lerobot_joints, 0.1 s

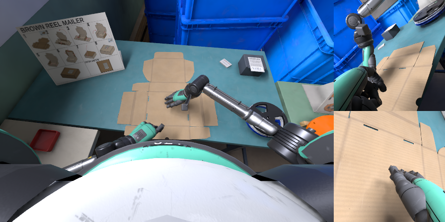R joints 25 30 -53 95 41 -68 -15, 382 -85 19, -13 -28 -95, 47 83 -31, 31, tips 55 104 74, 27 143 98, 3 157 97, -18 145 97, -40 123 86. L joints -21 56 -47 132 -19 -24 42, 213 48 79, 22 -24 -94, -66 68 -33, 29, tips 16 -16 107, 16 -78 108, 6 -43 74, -10 -40 66, -22 -39 60. Torso joints 389. Base. Head 0 63. Camera 66 -2 627, 44 0 -90, 0 -100 0
{"right_j1.pos": 24.6, "right_j2.pos": 30.3, "right_j3.pos": -52.8, "right_j4.pos": 94.6, "right_j5.pos": 40.7, "right_j6.pos": -67.7, "right_j7.pos": -15.1, "right_grip.pos": 32, "right_thumb_x.pos": 55.4, "right_thumb_y.pos": 103.7, "right_thumb_z.pos": 74.3, "right_index_x.pos": 27.0, "right_index_y.pos": 142.5, "right_index_z.pos": 98.4, "right_middle_x.pos": 3.1, "right_middle_y.pos": 156.7, "right_middle_z.pos": 96.9, "right_ring_x.pos": -17.7, "right_ring_y.pos": 145.0, "right_ring_z.pos": 97.4, "right_little_x.pos": -40.0, "right_little_y.pos": 122.7, "right_little_z.pos": 85.6, "left_j1.pos": -21.1, "left_j2.pos": 55.7, "left_j3.pos": -46.9, "left_j4.pos": 132.4, "left_j5.pos": -19.4, "left_j6.pos": -24.2, "left_j7.pos": 42.1, "left_grip.pos": 31, "left_thumb_x.pos": 16.0, "left_thumb_y.pos": -16.2, "left_thumb_z.pos": 106.8, "left_index_x.pos": 15.9, "left_index_y.pos": -78.0, "left_index_z.pos": 107.6, "left_middle_x.pos": 6.1, "left_middle_y.pos": -43.3, "left_middle_z.pos": 74.2, "left_ring_x.pos": -9.7, "left_ring_y.pos": -39.9, "left_ring_z.pos": 66.1, "left_little_x.pos": -21.5, "left_little_y.pos": -39.0, "left_little_z.pos": 59.7, "t1.pos": 389.3, "forward.pos": 0.0, "left.pos": 0.0, "turn_left.pos": 0.0, "pan.pos": 0.1, "tilt.pos": 63.1}

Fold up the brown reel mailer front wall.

{"right_j1.pos": 27.0, "right_j2.pos": 27.2, "right_j3.pos": -55.0, "right_j4.pos": 89.9, "right_j5.pos": 40.3, "right_j6.pos": -72.4, "right_j7.pos": -15.4, "right_grip.pos": 17, "right_thumb_x.pos": 55.3, "right_thumb_y.pos": 103.7, "right_thumb_z.pos": 74.4, "right_index_x.pos": 27.0, "right_index_y.pos": 145.5, "right_index_z.pos": 92.4, "right_middle_x.pos": 12.1, "right_middle_y.pos": 143.7, "right_middle_z.pos": 110.9, "right_ring_x.pos": -17.7, "right_ring_y.pos": 144.4, "right_ring_z.pos": 98.2, "right_little_x.pos": -40.1, "right_little_y.pos": 122.4, "right_little_z.pos": 85.4, "left_j1.pos": -23.9, "left_j2.pos": 56.5, "left_j3.pos": -42.9, "left_j4.pos": 129.3, "left_j5.pos": -21.9, "left_j6.pos": -13.1, "left_j7.pos": 45.0, "left_grip.pos": 31, "left_thumb_x.pos": 15.8, "left_thumb_y.pos": -15.8, "left_thumb_z.pos": 106.6, "left_index_x.pos": 15.7, "left_index_y.pos": -78.1, "left_index_z.pos": 107.3, "left_middle_x.pos": 6.9, "left_middle_y.pos": -43.3, "left_middle_z.pos": 74.3, "left_ring_x.pos": -9.7, "left_ring_y.pos": -40.0, "left_ring_z.pos": 65.4, "left_little_x.pos": -21.4, "left_little_y.pos": -39.1, "left_little_z.pos": 59.7, "t1.pos": 388.8, "forward.pos": -0.1, "left.pos": -0.1, "turn_left.pos": 0.0, "pan.pos": 0.1, "tilt.pos": 63.1}
